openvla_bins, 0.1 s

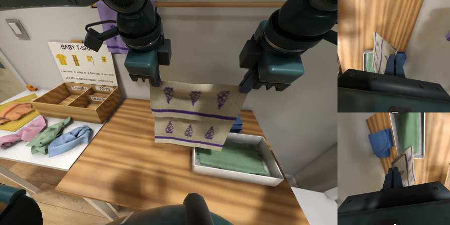R 183 -62 310, 9 37 92, -15 92 -36, 2. L -34 -83 339, 8 36 93, 15 -93 34, 2. Base. Head 10 40. Camera 1300, 0 -77 -64

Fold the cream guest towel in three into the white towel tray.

141 130 125 128 128 128 0 141 130 126 129 128 127 3 128 128 128 128 128
